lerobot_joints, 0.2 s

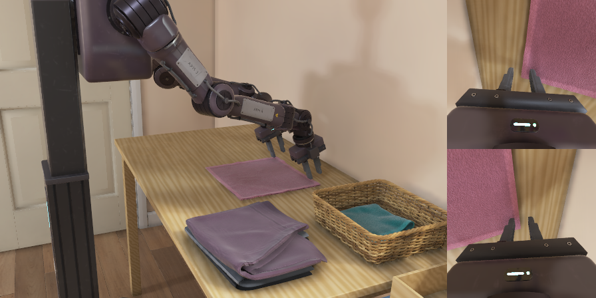R joints 37 -6 -16 38 2 -54 -75, 676 -103 37, 36 0 -93, 93 0 36, 28. L joints 39 4 -27 40 -18 -53 -51, 675 136 36, 36 0 -93, -93 0 -36, 34. Torso joints 853. Base. Camera -202 -1309 623, 39 86 -33, 91 -41 1
{"right_j1.pos": 36.9, "right_j2.pos": -5.9, "right_j3.pos": -16.4, "right_j4.pos": 37.9, "right_j5.pos": 2.1, "right_j6.pos": -54.3, "right_j7.pos": -74.5, "right_grip.pos": 26, "left_j1.pos": 38.7, "left_j2.pos": 3.5, "left_j3.pos": -26.8, "left_j4.pos": 39.8, "left_j5.pos": -17.9, "left_j6.pos": -52.6, "left_j7.pos": -50.5, "left_grip.pos": 31, "t1.pos": 853.1, "forward.pos": 0.0, "left.pos": 0.0, "turn_left.pos": 0.0}

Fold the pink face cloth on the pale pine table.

{"right_j1.pos": 35.4, "right_j2.pos": -5.4, "right_j3.pos": -16.1, "right_j4.pos": 43.2, "right_j5.pos": 1.6, "right_j6.pos": -59.6, "right_j7.pos": -74.6, "right_grip.pos": 30, "left_j1.pos": 38.1, "left_j2.pos": 4.0, "left_j3.pos": -24.7, "left_j4.pos": 43.6, "left_j5.pos": -20.9, "left_j6.pos": -57.3, "left_j7.pos": -49.4, "left_grip.pos": 34, "t1.pos": 853.1, "forward.pos": 0.0, "left.pos": 0.0, "turn_left.pos": 0.0}
